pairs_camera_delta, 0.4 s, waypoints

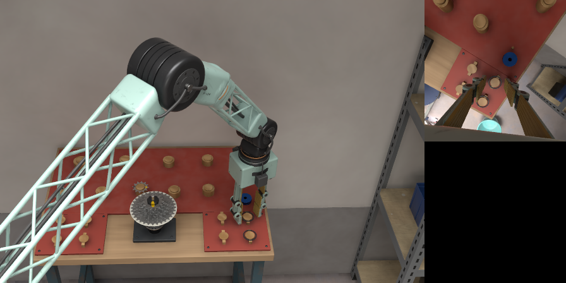R 111 221 1755, -3 76 65, 89 -27 36, 57. Base. Camera 1343, 3 -76 -65

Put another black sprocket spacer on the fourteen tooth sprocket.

position x=+0 y=+0 z=+0 rotation rx=+0.1 ry=+0.0 rz=+0.0 grip=-27
